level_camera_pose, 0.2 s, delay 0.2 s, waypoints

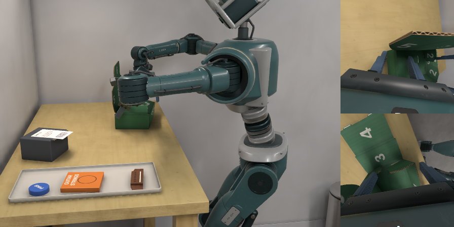R -115 441 1767, 8 100 1, 99 -8 -14, 110. L -194 431 1549, -45 74 49, 27 -41 87, 52. Base. Camera 512, 0 27 96, 100 0 0
R471610692508600501599492486110 L451608637455574549527459587052 B500500500

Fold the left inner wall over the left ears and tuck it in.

R473615692501600502599500486105 L451608637455576548527461588052 B499500500
